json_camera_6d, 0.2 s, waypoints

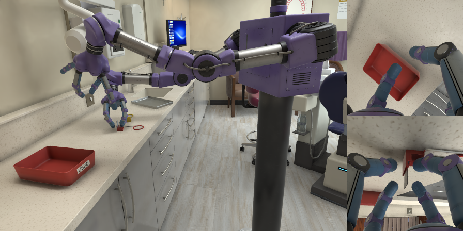R -301 41 1288, 19 94 -27, 80 -31 -51, 44, tips 0 -32 179, 31 0 179, 0 31 178, -31 0 178. L -352 -96 983, -33 78 53, 49 -33 81, 28, tips 0 24 179, 146 0 157, 0 -24 179, -146 0 157. Camera 471, -6 -95 -32
{"right": {"position": [-0.301, 0.041, 1.288], "rotation": [0.566, 0.118, 0.816, 0.802, -0.310, -0.511], "gripper": 0.044, "thumb": [0.000, -0.032, 0.179], "index": [0.031, 0.000, 0.179], "middle": [0.000, 0.031, 0.178], "ring": [-0.031, 0.000, 0.178]}, "left": {"position": [-0.352, -0.096, 0.983], "rotation": [-0.803, -0.528, 0.275, 0.493, -0.330, 0.805], "gripper": 0.028, "thumb": [0.000, 0.024, 0.179], "index": [0.146, 0.000, 0.157], "middle": [0.000, -0.024, 0.179], "ring": [-0.146, 0.000, 0.157]}}

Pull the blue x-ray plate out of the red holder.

{"right": {"position": [-0.302, 0.037, 1.287], "rotation": [0.566, 0.118, 0.816, 0.802, -0.310, -0.511], "gripper": 0.045, "thumb": [0.000, -0.032, 0.179], "index": [0.033, 0.000, 0.179], "middle": [0.000, 0.032, 0.178], "ring": [-0.032, 0.000, 0.179]}, "left": {"position": [-0.352, -0.095, 0.983], "rotation": [-0.803, -0.528, 0.275, 0.493, -0.330, 0.805], "gripper": 0.028, "thumb": [0.000, 0.024, 0.179], "index": [0.146, 0.000, 0.157], "middle": [0.000, -0.023, 0.179], "ring": [-0.146, 0.000, 0.157]}}
